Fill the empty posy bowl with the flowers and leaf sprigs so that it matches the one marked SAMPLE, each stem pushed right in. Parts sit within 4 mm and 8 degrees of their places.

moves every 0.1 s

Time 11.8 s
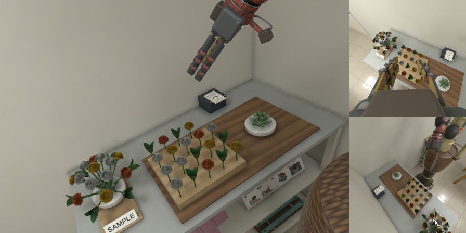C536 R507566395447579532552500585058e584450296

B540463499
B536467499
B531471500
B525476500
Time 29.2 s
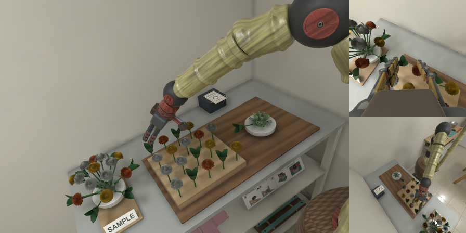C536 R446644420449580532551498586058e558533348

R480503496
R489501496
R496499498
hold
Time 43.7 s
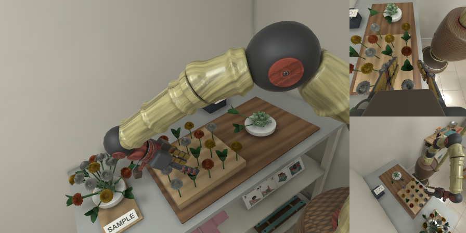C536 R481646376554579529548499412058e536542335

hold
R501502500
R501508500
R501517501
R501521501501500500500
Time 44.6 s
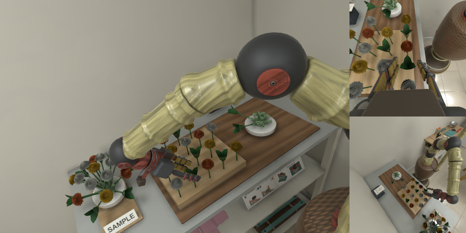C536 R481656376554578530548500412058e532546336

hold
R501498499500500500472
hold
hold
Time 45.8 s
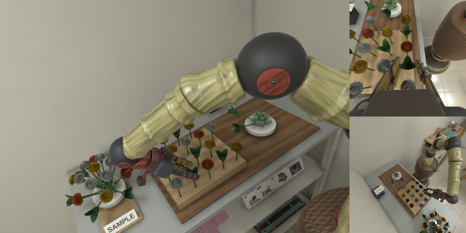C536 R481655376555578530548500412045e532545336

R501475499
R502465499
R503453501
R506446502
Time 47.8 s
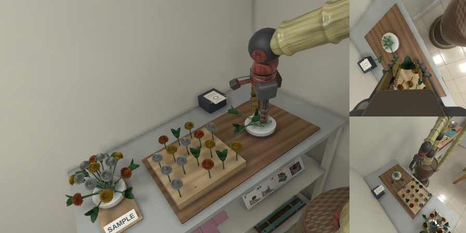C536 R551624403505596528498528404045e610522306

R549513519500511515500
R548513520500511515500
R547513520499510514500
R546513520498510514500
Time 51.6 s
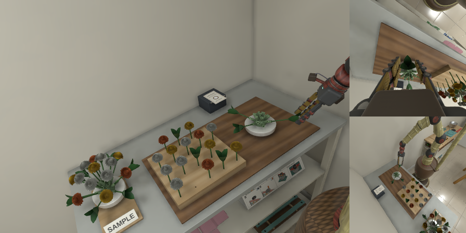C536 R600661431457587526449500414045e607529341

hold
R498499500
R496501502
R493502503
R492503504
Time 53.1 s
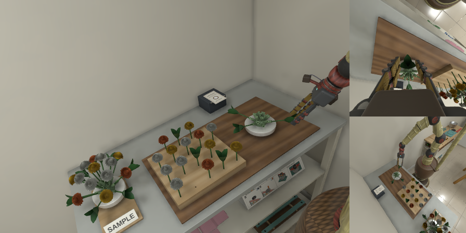C536 R597663434457587525449500414050e606529343

hold
R500498499
hold
R501496499
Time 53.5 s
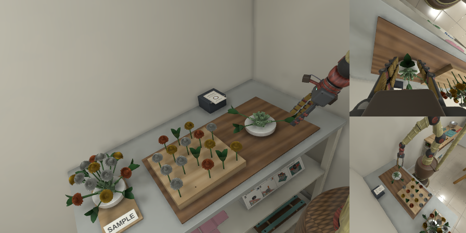C536 R597663434457587526449500414058e606529343

R504492497
R507483495
R508473492
R502464491501499498500
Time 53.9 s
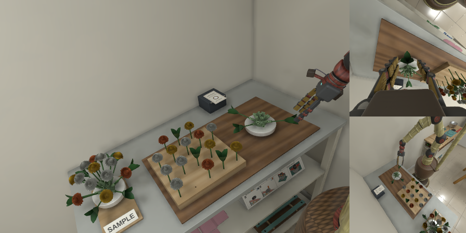C536 R599655432457587526448500414058e605527338

R491458491502498495500
R478458490503495492500
R469462489504493489500
R463470488504492486500
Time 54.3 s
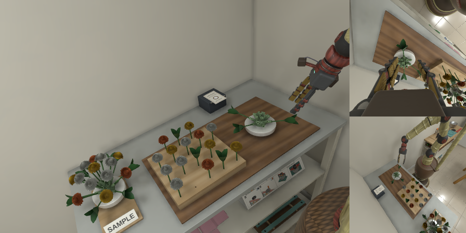C536 R591641428466590527454509412058e600523322

R460478488504491484500
R459487488504490484500
R459493488504489485500
R459498487503489485500
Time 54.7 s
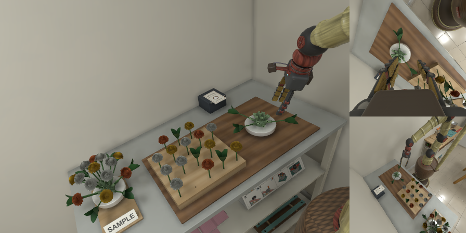C536 R572635424487595529473525407058e601522312

R459501487502490484500
R459503487502490484500
R459503487502490484500
R459503487501490484500
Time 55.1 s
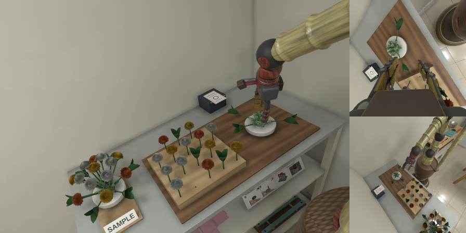C536 R554636419506595531494531405058e601521318

R459503487500490484500
R459503488499490484500
R458503488499490484500
R459503487498490484500
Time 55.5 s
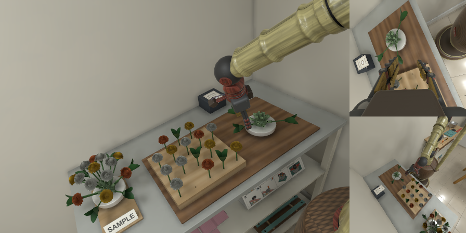C536 R536638415525591532515529406058e589522330

R459503487498490484500
R460503487497490484500
R459503487497491483500
R459503487496491483500
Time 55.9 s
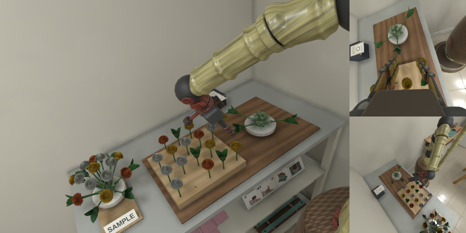C536 R521640410540585533531521407058e570527339

R458503487496491483500
R456504487495492484500
R453506486496493486500
R454507486496495489500
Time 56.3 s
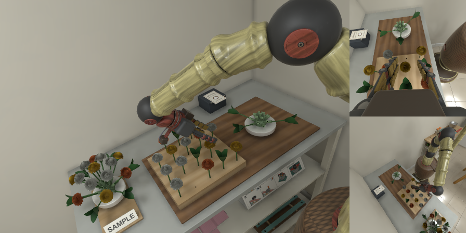C536 R499642405557575533546504411058e547537344

R459507487497497493500
R469506490498498497500
R481504494499499499500
R491502497500500500500
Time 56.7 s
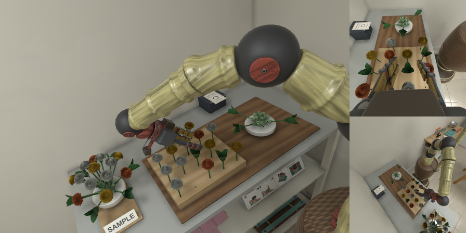C536 R487645402560573533548500412058e534545345

hold
hold
hold
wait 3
R502498500
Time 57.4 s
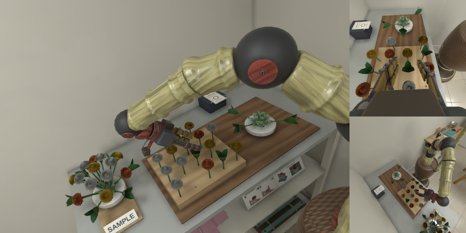C536 R486645402560573533548500412058e533546345

hold
R502498499
hold
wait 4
R502503499
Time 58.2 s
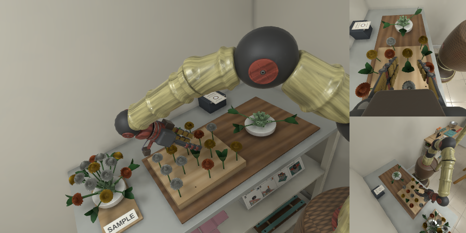C536 R486645402560573533548500412058e533546345

R502509499
R502517499
R501521499
R501519499
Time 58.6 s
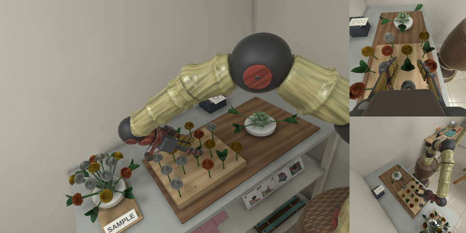C536 R486653401560573533548500412058e531549346

R501512499
hold
hold
hold
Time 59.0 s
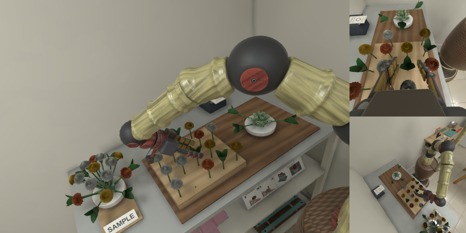C536 R486656401560573533548500412058e530550347

R501499500500500501472
R501499500
R502498499500500500500
R502498499
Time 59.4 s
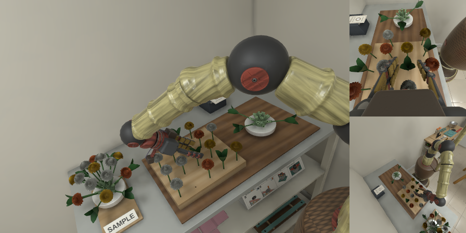C536 R486656401560573533548500412056e530550347

hold
hold
hold
hold
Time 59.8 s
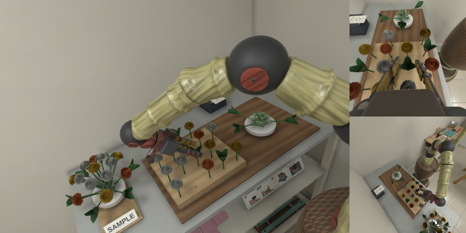C536 R486656401560573533548500412045e530550347

R501498499
hold
R501495499
R501490499
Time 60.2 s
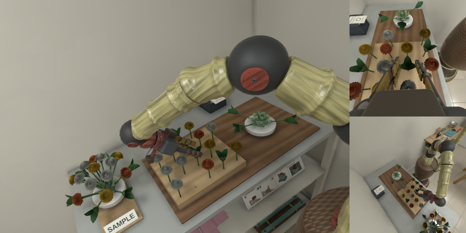C536 R486655401560573533548500412045e530550347

R501480499
R502470499
R503459500
R504450501
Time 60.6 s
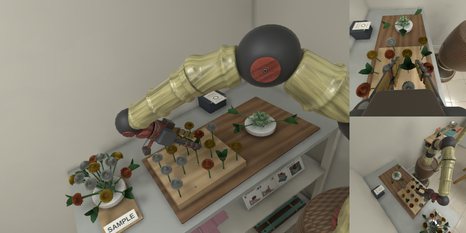C536 R486645401559573533548500412045e534545345

R508446504
R513449507499500501500
R520455512498500503500
R529462517497501505500
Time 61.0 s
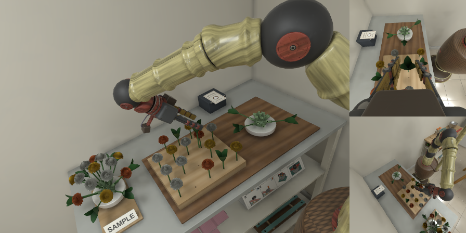C536 R492623405557576532548500413045e544537344

R537470522496501507500
R544480527495500509500
R547489529494500511500
R549496529493500512500
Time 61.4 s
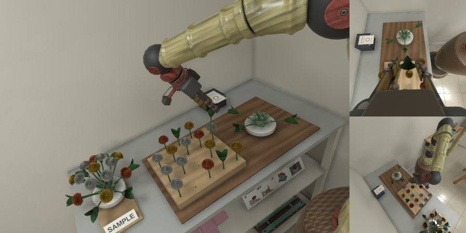C536 R511616416545586525548500412045e562528343

R548502529493500513500
R548506529493500512500
R548508529493500512500
R548509529493500512500
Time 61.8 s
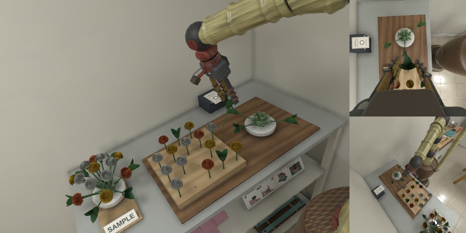C536 R531619428529595515548499412045e577524343

R548509529494500513500
R548510529494500513500
R548511529494500512500
R547512529494500512500
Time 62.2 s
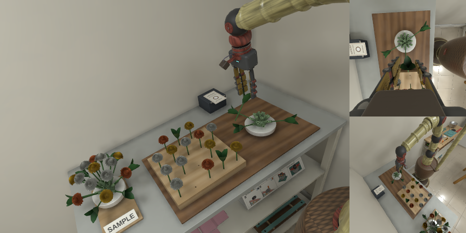C536 R548624439512599506548500412045e586523345

R547513530493500512500
R547514529493500512500
R547516529493500512500
R547517528493500512500
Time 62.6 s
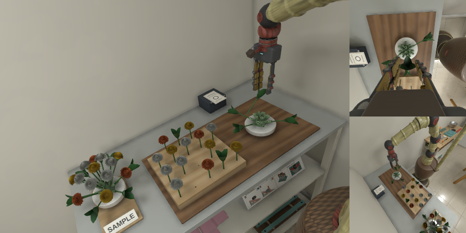C536 R570631452491599495548500412045e592526356

R547517528493500512500
R546517529493500513500
R546519528494500512500
R545520528494500512500
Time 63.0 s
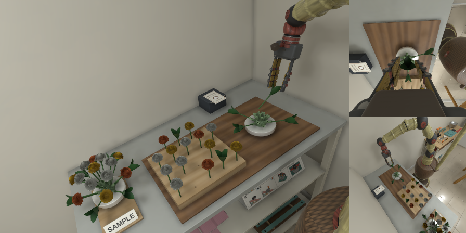C536 R589639464473595485548500412045e602534373

R543523527495500510500
R541526526496500507500
R532529520497500504500
R520531513499500502500
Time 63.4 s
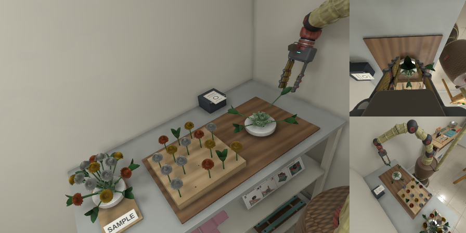C536 R604649473463591479548500412045e613546390

R509528505
R502520500
R499510498
hold
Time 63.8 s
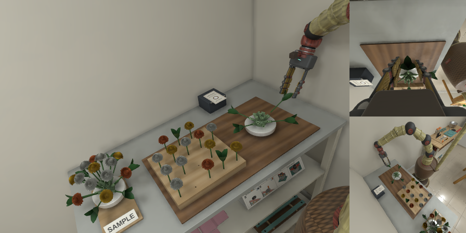C536 R606659474463591480548500412045e615550394

hold
hold
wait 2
R497498499
hold
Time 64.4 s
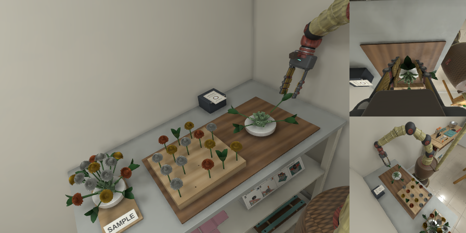C536 R606659474463591480548500412045e614550394

hold
hold
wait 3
R497500496
R494502495
